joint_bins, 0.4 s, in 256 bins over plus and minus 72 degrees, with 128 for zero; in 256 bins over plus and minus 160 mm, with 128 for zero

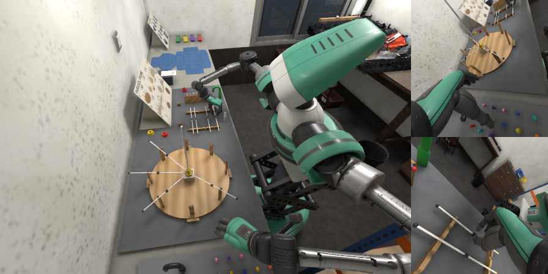R joints 81 88 -81 109 108 -109 -161, 318 -397 51, 1 21 -98, -100 1 -1, 4, tips 15 33 124, 16 61 126, 7 43 74, -10 40 66, -22 39 59. L joints 66 113 -52 124 130 -58 -49, 379 349 177, 0 1 -100, -57 82 1, 96, tips 15 12 123, 21 -106 124, 4 -106 125, -12 -107 122, -28 -104 102. Torso joints 173. Base. Camera 494 516 826, -8 -68 -73, -99 14 -2

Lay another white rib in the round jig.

125 127 127 128 126 132 128 7 128 128 128 128 128 128 128 128 128 128 128 128 128 128 128 128 128 128 128 128 128 128 255 128 128 128 128 128 128 128 128 128 128 128 128 128 128 128 128 128 128 128
